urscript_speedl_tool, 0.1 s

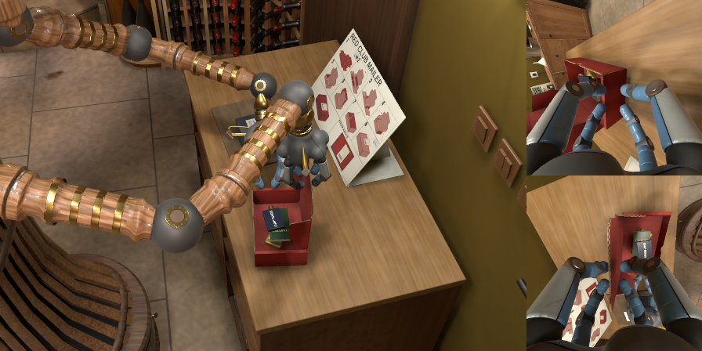R 110 1276 1064, 14 99 0, -73 10 68, 33, tips 0 -26 179, 28 0 179, 0 27 179, -27 0 179. L 6 1463 1199, 4 69 -73, -73 52 45, 43, tips 0 30 179, 32 -2 180, 4 -32 180, -30 0 178. Base. Camera 2329, 0 77 64, 100 0 0

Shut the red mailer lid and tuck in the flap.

speedl(in_tool([0.000, 0.000, 0.000, 0.00, 0.00, 0.00]), a=5) # right
rq_move(223) # right
set_thumb([0.000, 0.016, 0.000]) # right
set_index([-0.016, 0.000, 0.001]) # right
set_middle([0.000, -0.014, 0.001]) # right
set_ring([0.018, 0.000, 0.001]) # right
speedl(in_tool([0.000, 0.000, 0.000, 0.00, 0.00, 0.00]), a=5) # left
rq_move(213) # left
set_thumb([0.000, 0.000, 0.000]) # left
set_index([0.000, 0.000, 0.000]) # left
set_middle([-0.010, 0.005, 0.000]) # left
set_ring([0.000, 0.000, 0.000]) # left
set_base([0.000, 0.000, 0.00])
